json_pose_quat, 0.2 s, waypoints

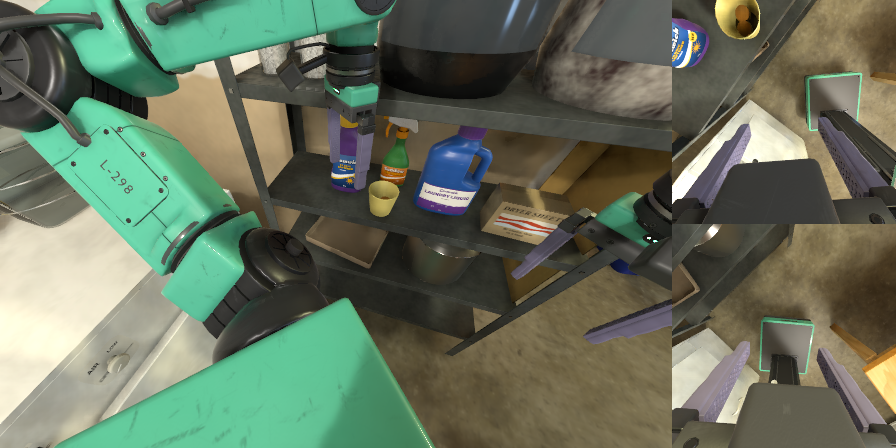R 388 47 500, 0 0 -100, 0 -100 0, 80. L 264 366 540, 0 0 -100, 0 -100 0, 80. Camera 89 71 772, 31 59 -74, 89 -46 0
{"right": {"position": [0.388, 0.047, 0.500], "rotation": [0.000, 1.000, 0.000, -0.001], "gripper": 0.080}, "left": {"position": [0.264, 0.366, 0.540], "rotation": [0.002, 1.000, 0.001, 0.000], "gripper": 0.080}}

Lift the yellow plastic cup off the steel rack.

{"right": {"position": [0.388, 0.047, 0.480]}, "left": {"position": [0.264, 0.366, 0.519], "rotation": [0.001, 1.000, 0.000, 0.000]}}
